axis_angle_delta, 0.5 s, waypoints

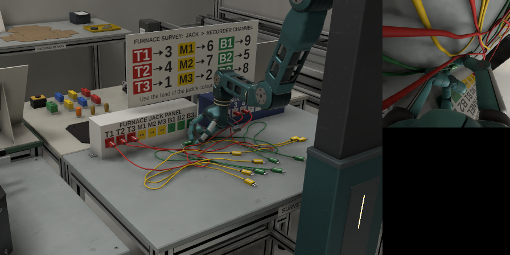R 465 78 6, 1 70 -72, -1 72 70, 33, tips 0 30 107, 22 13 152, -17 10 150. Base. Camera -836 1017 730, 76 -53 -39, -57 -82 3

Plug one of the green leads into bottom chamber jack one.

position: 0.2 0.0 0.0; rotation: -0.10 0.96 -0.28 0.7; gripper: 2.5; thumb: 0.0 0.0 0.0; index: -1.4 -0.8 -0.5; middle: 0.2 -0.1 0.4
base: 0.0 0.0 0.0
